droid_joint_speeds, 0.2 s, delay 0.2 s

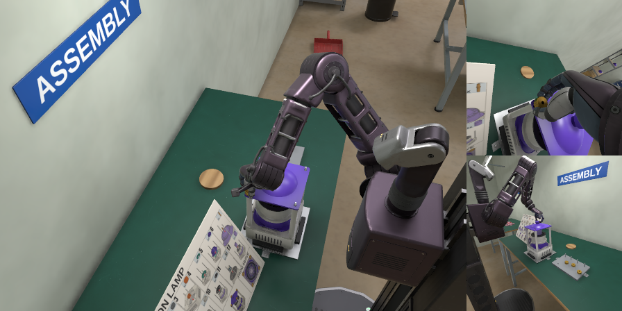R joints 143 9 -131 122 105 -75 143, 413 -66 256, 0 0 -100, 59 -81 0, 19, tips 13 22 104, 20 53 105, 5 55 105, -8 35 48, -18 34 44. Torso joints 646. Base. Camera 220 554 1124, 24 -63 -74, -95 -32 -3

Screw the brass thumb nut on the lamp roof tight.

[-0.18, 0.90, 0.14, 0.51, -1.17, 0.50, -1.47, 0.60, 0.000, -0.005, 0.000, 0.001, 0.011, 0.000, -0.001, 0.009, 0.000, 0.000, -0.006, 0.016, 0.002, -0.002, 0.008, 0.004, 0.000, 0.000, 0.00]
